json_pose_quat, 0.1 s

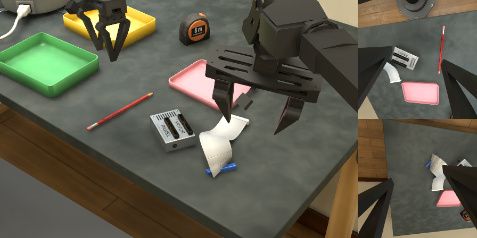R 324 -151 186, 12 15 -98, -33 94 10, 66. L 345 152 192, -10 -16 -98, 42 89 -19, 66. Camera -224 -427 662, 63 47 -62, 59 -81 -1
{"right": {"position": [0.324, -0.151, 0.186], "rotation": [0.074, -0.165, 0.981, 0.065], "gripper": 0.066}, "left": {"position": [0.345, 0.152, 0.192], "rotation": [0.032, -0.221, -0.970, 0.091], "gripper": 0.066}}

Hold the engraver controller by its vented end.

{"right": {"position": [0.332, -0.137, 0.154], "rotation": [0.131, -0.245, 0.956, 0.098]}, "left": {"position": [0.360, 0.155, 0.180], "rotation": [0.031, -0.326, -0.934, 0.146]}}
